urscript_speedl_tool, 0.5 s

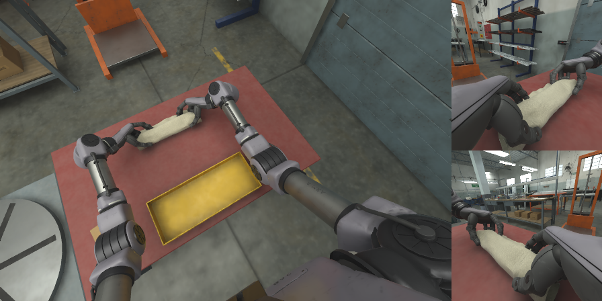R -172 681 407, -47 75 -47, -79 -11 60, 51, tips 18 14 124, 24 83 125, 5 76 125, -12 43 56, -28 40 51. L -321 681 326, 65 75 13, 7 11 -99, 51, tips 19 -13 124, 24 -83 125, 5 -75 125, -12 -43 56, -28 -40 51. Base. Camera 711, 0 93 36, 100 0 0

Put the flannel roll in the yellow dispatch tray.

speedl(in_tool([0.052, 0.010, -0.060, 0.00, 0.00, 0.00]), a=5) # right
rq_move(160) # right
set_thumb([0.000, 0.000, 0.000]) # right
set_index([0.000, 0.000, 0.000]) # right
set_middle([0.000, 0.000, 0.000]) # right
set_ring([0.000, 0.000, 0.000]) # right
set_little([0.000, 0.000, 0.000]) # right
speedl(in_tool([0.051, -0.009, -0.060, 0.00, 0.00, 0.00]), a=5) # left
rq_move(160) # left
set_thumb([0.000, 0.000, 0.000]) # left
set_index([0.000, 0.000, 0.000]) # left
set_middle([0.000, 0.002, 0.000]) # left
set_ring([0.000, 0.000, 0.000]) # left
set_little([0.000, 0.000, 0.000]) # left
set_base([0.000, 0.000, 0.000])
